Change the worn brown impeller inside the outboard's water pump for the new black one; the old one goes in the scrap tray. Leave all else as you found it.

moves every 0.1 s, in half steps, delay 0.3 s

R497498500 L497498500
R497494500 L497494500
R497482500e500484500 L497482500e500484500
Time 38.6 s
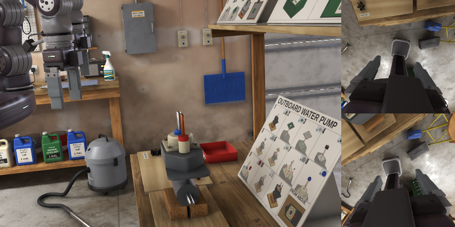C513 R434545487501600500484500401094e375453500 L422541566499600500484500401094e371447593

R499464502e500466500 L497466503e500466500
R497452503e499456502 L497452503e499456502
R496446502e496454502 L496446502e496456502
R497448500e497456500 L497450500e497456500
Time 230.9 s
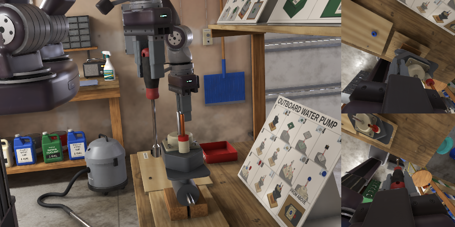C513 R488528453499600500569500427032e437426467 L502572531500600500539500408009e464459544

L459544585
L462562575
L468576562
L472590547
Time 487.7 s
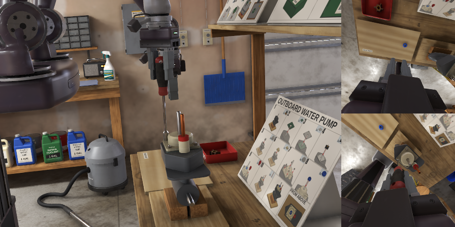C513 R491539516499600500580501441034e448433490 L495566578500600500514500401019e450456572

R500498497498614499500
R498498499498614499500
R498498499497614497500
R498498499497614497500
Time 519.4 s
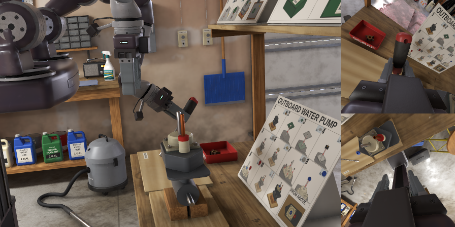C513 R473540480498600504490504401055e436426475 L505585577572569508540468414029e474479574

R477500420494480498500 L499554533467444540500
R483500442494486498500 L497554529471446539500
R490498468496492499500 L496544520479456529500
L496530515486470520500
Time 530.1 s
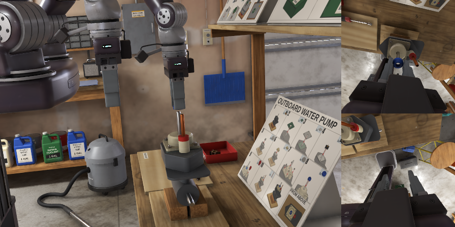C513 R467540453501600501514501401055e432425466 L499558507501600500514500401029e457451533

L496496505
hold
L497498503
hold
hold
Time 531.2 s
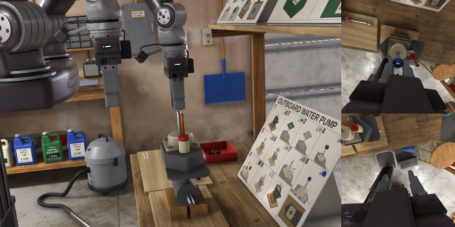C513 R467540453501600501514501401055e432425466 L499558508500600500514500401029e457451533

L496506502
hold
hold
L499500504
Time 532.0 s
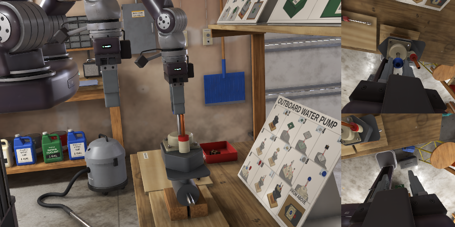C513 R467540453501600501514501401055e432425466 L499561507500600500514500401029e458453532

L500542503
L499542504
L499536504
L499526504
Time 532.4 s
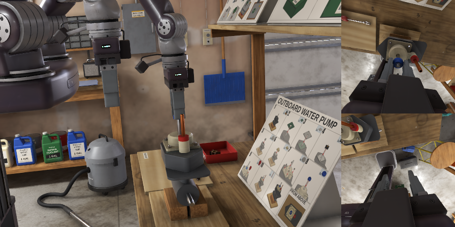C513 R467540453501600501514501401055e432425466 L499565507500600500514500401029e460456531

hold
hold
hold
L499500504
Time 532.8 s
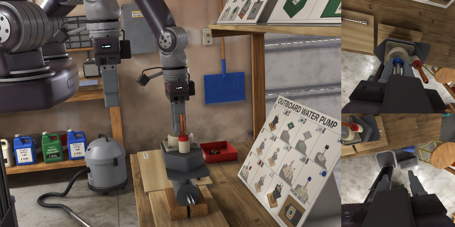C513 R467540453501600501514501401055e432425466 L499573507500600500514500401029e462461530

L499504504
L499508504
L499510504
L499508504
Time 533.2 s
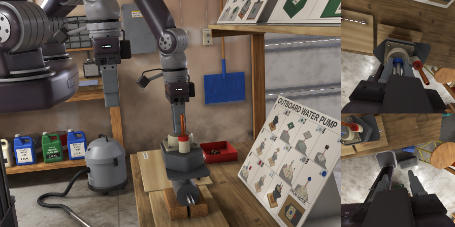C513 R467540453501600501514501401055e432425466 L499573507500600500514500401029e462461530

hold
hold
L499502504500500500513
L499500504
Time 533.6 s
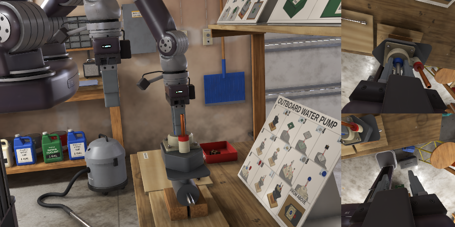C513 R467540453501600501514501401055e432425466 L499575507500600500514500401029e463462530

hold
hold
hold
hold
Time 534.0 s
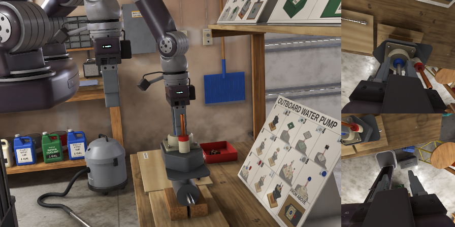C513 R467540453500600501514501401055e432425466 L499575508500600500514500401042e463462530

hold
hold
hold
L499474502
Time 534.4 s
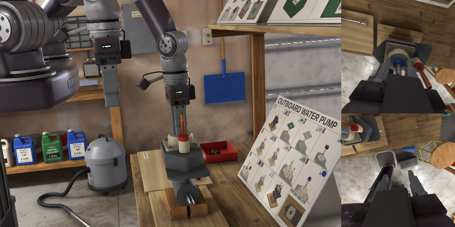C513 R467540453501600501514501401055e432425466 L499575508500600500514500401042e463462530

L497448500
L496428502
L495420503
L490420510
L478430518
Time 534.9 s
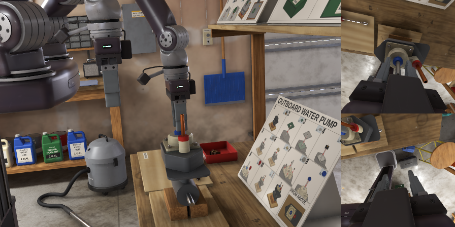C513 R468540453500600501514501401055e432425466 L499570508501600500514500401042e461459531

L452450541
L427474562
L414486574
L410490576
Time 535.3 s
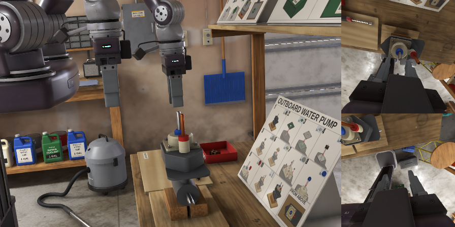C513 R467540453500600501514501401055e432425466 L497554509501600500514500401042e455447535

L410490576
L411490575
L415490573
L420492567
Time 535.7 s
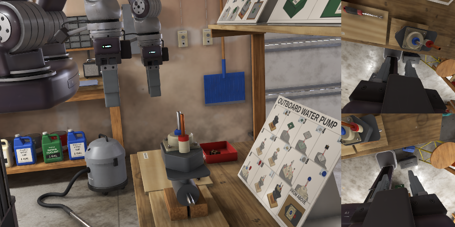C513 R467540453500600501514501401055e432425466 L481550523501600499514499401042e445436543

L436494554
L456494539
L475496521
hold
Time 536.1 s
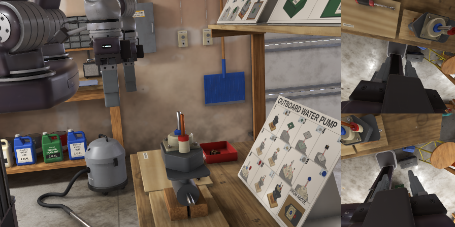C513 R467540453500600501514501401055e432425466 L464548537501600499514499401042e435429551

L499500502
hold
hold
hold
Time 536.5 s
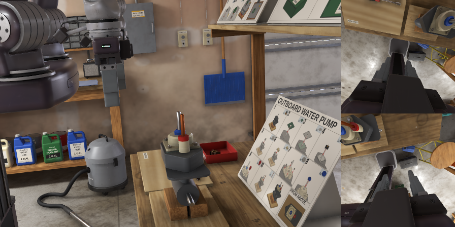C513 R467540453501600501514501401055e432425466 L458548542501600500514499401042e431427554

hold
hold
hold
hold
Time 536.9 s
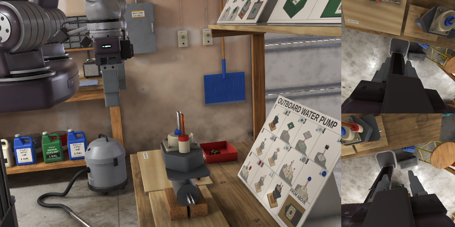C513 R467540453501600501514501401055e432425466 L458548542500600500514500401042e431427554

hold
hold
hold
hold
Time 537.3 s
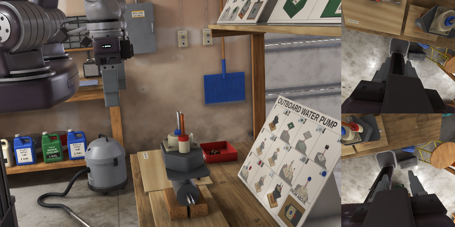C513 R467540453501600501514501401055e432425466 L458548542500600500514500401042e431427554

hold
hold
hold
hold
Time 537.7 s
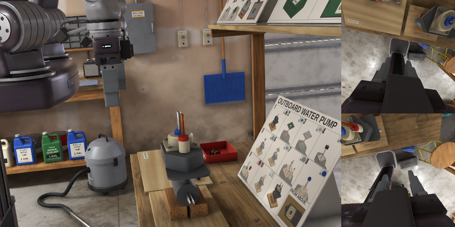C513 R467540453501600501514501401055e432425466 L458548542500600500514500401042e431427554

done
